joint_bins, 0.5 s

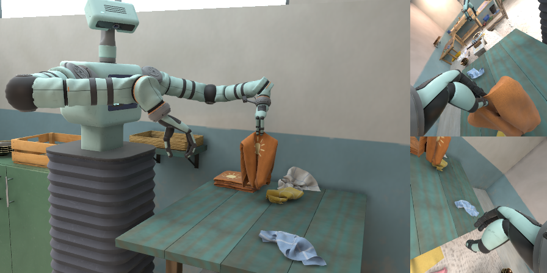R joints 43 80 -38 116 95 -67 35, 460 -277 1101, 0 0 -100, 86 50 0, 31, tips 13 17 104, 18 61 105, 4 61 105. L joints 55 60 -37 77 128 -94 -23, 528 292 1092, -1 5 -100, -31 95 5, 0, tips 13 -28 104, 18 -39 105, 3 -39 106. Torso joints 361. Base. Camera 945 -1202 1324, -40 90 -16, 91 41 3

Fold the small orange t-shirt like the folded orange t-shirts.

128 128 128 128 128 128 128 100 128 128 128 128 128 128 128 128 128 109 148 138 142 111 158 147 0 128 128 128 128 128 128 128 128 128 128 128 128 128
